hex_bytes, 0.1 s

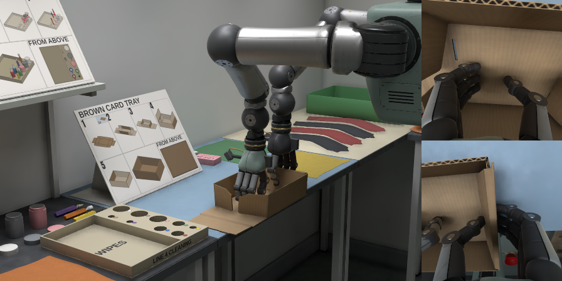R 200 609 1899, -2 100 -1, 58 2 82, 17, tips 0 -20 144, 23 15 145, 0 15 146, -23 15 146. L 116 625 1772, -1 100 -2, 59 2 81, 41, tips 0 31 145, 23 -28 147, 0 -28 146, -23 -28 147. Base. Camera 646, 0 25 97, 100 1 0

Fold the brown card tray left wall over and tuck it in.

8018077FE8137FA7FEFBC8008177F38007E67ED8007F27F48007F27F5800800800800800800ABB800800800800800800800800800800800800800800800
